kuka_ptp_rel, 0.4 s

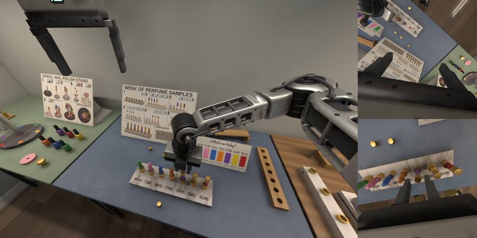R joints 89 27 -105 118 -99 77 114, 335 -62 128, 0 0 -100, -38 -93 0, 32. L joints 127 29 -96 83 -59 106 -123, 431 130 462, 0 0 -100, 0 100 0, 110. Torso joints 444. Base. Camera 124 -13 547, 76 -12 -64, -16 -99 0

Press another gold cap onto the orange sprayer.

R: PTP_REL {A1 -2.49, A2 -2.90, A3 0.36, A4 -14.17, A5 0.91, A6 -1.70, A7 -12.33}
L: PTP_REL {A1 0.02, A2 0.04, A3 0.01, A4 0.06, A5 0.01, A6 0.00, A7 0.03}
